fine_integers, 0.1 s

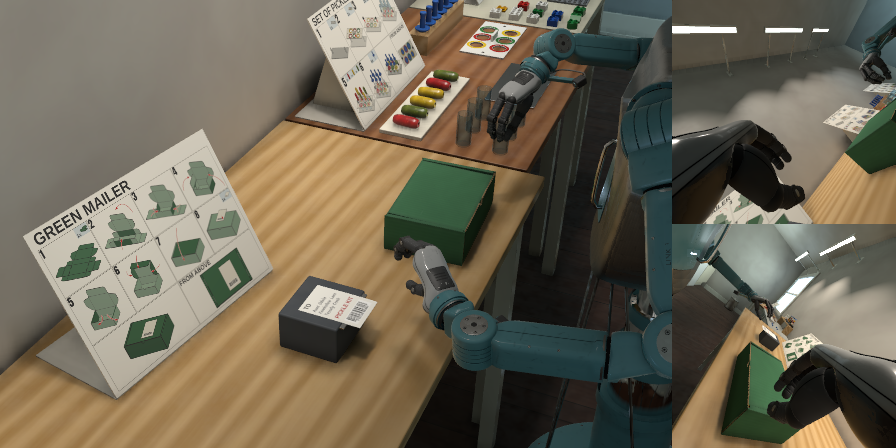R 386 -157 1004, 13 36 -92, 32 87 38, 15, tips 15 32 124, 21 62 126, 4 63 125. L 387 349 993, 67 -50 -55, -41 37 -83, 35, tips 15 -21 125, 21 -72 126, 4 -72 126. Base. Camera -57 1515 1912, 37 -75 -55, -90 -44 0
38643,-15683,100383,5328,29708,5876,1542,1530,3195,12421,2104,6221,12556,416,6254,12544,38718,34925,99341,-10358,21969,-11513,3538,1473,-2128,12475,2112,-7170,12566,401,-7161,12569,0,0,0

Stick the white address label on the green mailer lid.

38675,-15661,100327,5328,29707,5863,1579,1520,3184,12422,2101,6161,12557,435,6284,12543,37613,40172,98959,-11133,20550,-12069,3565,1492,-2137,12477,2109,-7175,12564,404,-7167,12566,0,-1,0
